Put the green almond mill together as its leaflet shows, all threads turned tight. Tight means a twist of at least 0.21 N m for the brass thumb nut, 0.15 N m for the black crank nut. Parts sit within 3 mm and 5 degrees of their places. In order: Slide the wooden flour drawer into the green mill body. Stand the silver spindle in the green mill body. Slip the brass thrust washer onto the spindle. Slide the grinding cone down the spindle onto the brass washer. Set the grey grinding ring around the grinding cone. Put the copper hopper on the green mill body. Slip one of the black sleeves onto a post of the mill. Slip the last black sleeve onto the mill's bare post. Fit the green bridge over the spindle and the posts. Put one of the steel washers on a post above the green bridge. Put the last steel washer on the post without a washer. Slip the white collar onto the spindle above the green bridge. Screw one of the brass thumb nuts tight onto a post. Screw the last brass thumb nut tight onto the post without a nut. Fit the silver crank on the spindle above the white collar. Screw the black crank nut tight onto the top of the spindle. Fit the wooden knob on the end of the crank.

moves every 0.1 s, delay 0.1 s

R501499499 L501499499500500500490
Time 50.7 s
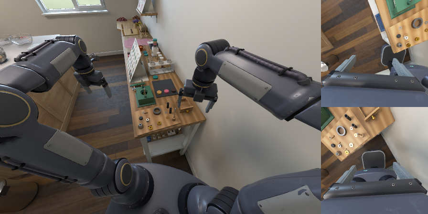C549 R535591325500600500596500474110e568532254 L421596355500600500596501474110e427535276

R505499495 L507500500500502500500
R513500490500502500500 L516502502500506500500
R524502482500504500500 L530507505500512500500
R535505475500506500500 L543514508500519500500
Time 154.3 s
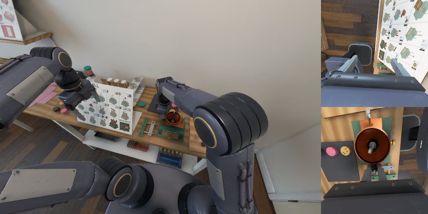C549 R505632343500600500473500404019e529542276 L420596330500600500527500596100e418539252

hold
hold
R501488498
R501477498
R501463499
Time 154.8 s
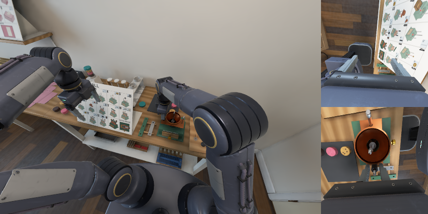C549 R505631343500600500473500404028e529541275 L420596330500600500527500596100e418539252

R503454500500500500503
R508455501
R515464503
R526481506
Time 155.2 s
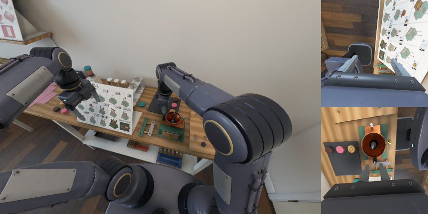C549 R507614344500600500473500404028e533539272 L420596330500600500527500596100e418539252

R536496509
R546510511
R551518513
R554523514
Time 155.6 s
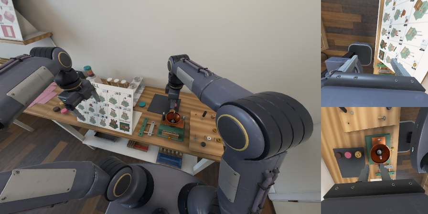C549 R518610347500600500473500404031e539538273 L420596330500600500527500596100e418539252

R552525514
R553525514
R553525513
R553524513
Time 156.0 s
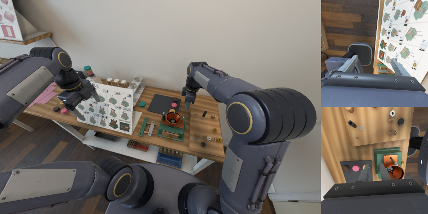C549 R542621353500600500473500404031e547540279 L419596330500600500527500596100e418539252

R553524514
R552524514
R549524512
R542521511
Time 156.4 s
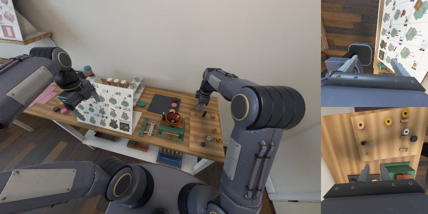C549 R561630358500600500473499404031e555545287 L419596330500600500527500596100e418539252

R534519508
R523515505
R512511503
R505506501
